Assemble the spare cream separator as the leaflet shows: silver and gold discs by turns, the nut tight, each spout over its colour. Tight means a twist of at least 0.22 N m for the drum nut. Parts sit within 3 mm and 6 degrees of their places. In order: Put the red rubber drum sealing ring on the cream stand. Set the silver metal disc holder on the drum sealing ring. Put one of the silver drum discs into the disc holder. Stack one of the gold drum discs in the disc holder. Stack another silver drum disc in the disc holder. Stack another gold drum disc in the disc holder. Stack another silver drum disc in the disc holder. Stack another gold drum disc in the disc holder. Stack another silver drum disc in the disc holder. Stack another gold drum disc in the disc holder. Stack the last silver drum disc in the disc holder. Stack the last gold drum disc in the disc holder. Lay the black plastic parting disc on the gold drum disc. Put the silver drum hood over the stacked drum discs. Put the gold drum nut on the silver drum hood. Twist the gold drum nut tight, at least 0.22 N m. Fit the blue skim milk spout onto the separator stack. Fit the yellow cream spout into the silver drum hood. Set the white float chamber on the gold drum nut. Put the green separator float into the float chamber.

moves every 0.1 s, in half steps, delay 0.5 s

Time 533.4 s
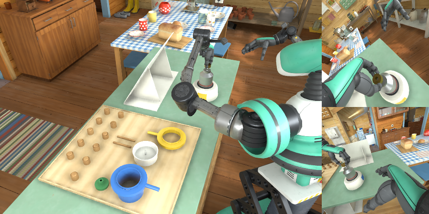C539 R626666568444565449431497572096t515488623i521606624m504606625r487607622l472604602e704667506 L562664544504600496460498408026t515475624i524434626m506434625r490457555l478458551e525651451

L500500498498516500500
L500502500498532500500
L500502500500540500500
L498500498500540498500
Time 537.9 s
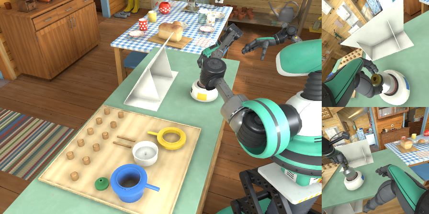C539 R626666568444565449431497572096t515488623i521606624m504606625r487607622l472604602e704667506 L562668545500600500600500508041t516481625i524425625m506426625r490460566l479461560e552633468

hold
hold
hold
hold
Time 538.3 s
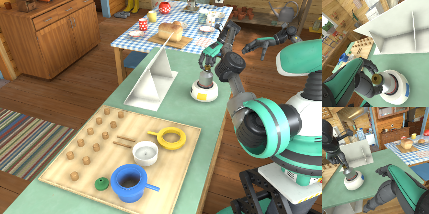C539 R626666569444565449431497572096t515488623i521606624m504606625r487607622l472604602e704667506 L562668545500600501592499538041t516481625i524425625m506426625r490460566l478461560e569628471

L500500500
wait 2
Lt499499500
L500500496t499493500i500506500m500506500
L498500494500504500500t500488500i500512500m500512500
L498498496500516500500t500489500i500512500
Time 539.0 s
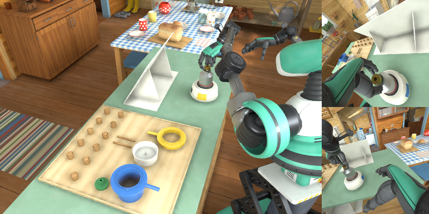C539 R626666568444565449431497572096t515488623i521606624m504606625r487607622l472604602e704667506 L562668545500600501592499538041t516481625i524425625m506426625r490460566l478461560e569628471

L500498500500534500500t500495499i500501500m500501499r500500499
L500500500498560500500t501487496i499500499m499504497r500500497l501500498
L500500500498582500500t501481494i499503498m499507496
L498500500500598500500t501481494i499506498r500500497l501500497
L498500498500608498500t500481494m500509497r500500497l501500497
